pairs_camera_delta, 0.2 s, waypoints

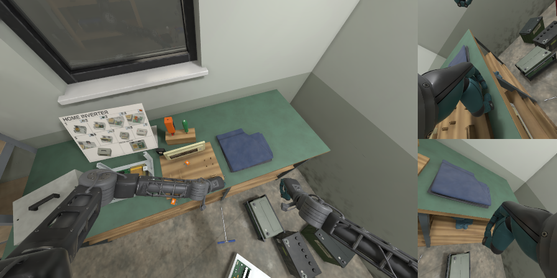R 352 251 679, 0 52 85, 18 -84 51, 0, tips 18 39 106, 19 51 107, 6 44 68, -10 41 60. L 40 272 803, -7 34 94, -95 27 -17, 5, tips 18 -32 106, 18 -62 107, 7 -44 74, -10 -40 66. Base. Head 11 59. Camera 828, 0 -52 -86

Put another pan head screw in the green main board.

R: position x=+1 y=+1 z=+0 thumb thumb_x=+0 thumb_y=+1 thumb_z=-1 index index_x=+1 index_y=-2 index_z=-1 middle middle_x=+0 middle_y=+0 middle_z=+0 ring ring_x=+0 ring_y=+0 ring_z=+0 | L: position x=+1 y=+3 z=+4 grip=+1 thumb thumb_x=+0 thumb_y=+0 thumb_z=+0 index index_x=+1 index_y=+0 index_z=+0 middle middle_x=+0 middle_y=+0 middle_z=+0 ring ring_x=+0 ring_y=+0 ring_z=-1 | base forward=+0 left=+0 turn_left=+0.0 | head pan=+0.1 tilt=+0.0
